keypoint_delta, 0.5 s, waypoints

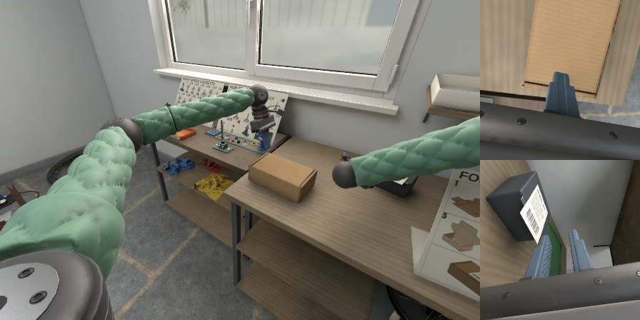R 523 424 624, 90 16 40, 13 -99 10, 26. L 116 419 790, 24 94 -23, -65 -2 -76, 0. Base. Camera 1325, 0 53 85, 100 0 0

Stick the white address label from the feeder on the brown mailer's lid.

R517551508499501501499501502 L500500500
